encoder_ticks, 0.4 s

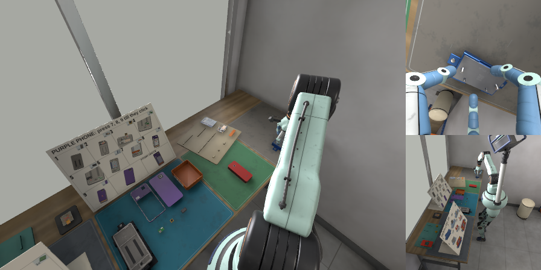R joints 69 62 66 6 49 18, 213 -605 48, 0 -1 -100, -2 -100 1, 66, tips 0 -41 143, 36 21 143, -35 20 143. Torso joints 315. Base. Camera 27 155 768, 50 -47 -72, -69 -73 0
2837,2757,2801,2111,2609,2256,66,0,-41,143,36,21,143,-35,20,143,315,0,0,2048

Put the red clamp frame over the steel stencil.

2839,2729,2807,2109,2631,2257,66,0,-41,143,36,21,143,-35,20,144,315,0,0,2048
